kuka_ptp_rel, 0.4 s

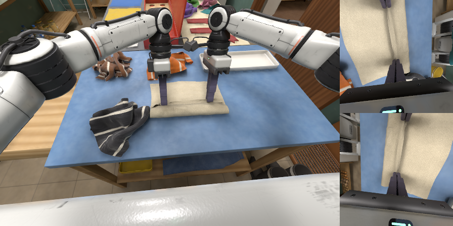R joints 82 29 -85 69 96 -104 -48, 482 -193 830, -34 0 -94, 94 1 -34, 2. L joints 85 -4 -91 45 102 -99 -40, 481 -13 830, -34 0 -94, -94 0 34, 2. Torso joints 295. Base. Head -5 56. Camera 141 -6 1251, 56 -5 -83, -9 -100 0

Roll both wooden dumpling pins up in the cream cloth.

R: PTP_REL {A1 0.03, A2 -0.43, A3 0.05, A4 -1.00, A5 -0.14, A6 -0.01, A7 -0.59}
R: GRIP(13.7)
L: PTP_REL {A1 0.01, A2 -0.71, A3 0.05, A4 -1.59, A5 -0.17, A6 -0.12, A7 -0.88}
L: GRIP(13.5)
